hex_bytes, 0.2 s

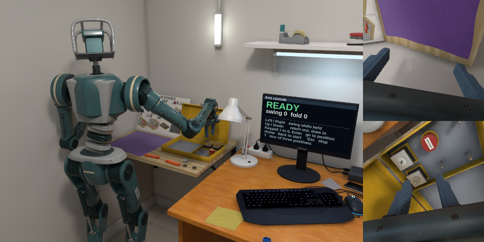R 164 682 1841, 0 99 16, -78 10 -62, 41. L -501 667 2015, 27 82 50, -64 54 -55, 110. Base. Camera 813, -1 31 95, 100 2 0

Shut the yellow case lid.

68074F69C8F3711AA2A0D800800800800800800000800800800
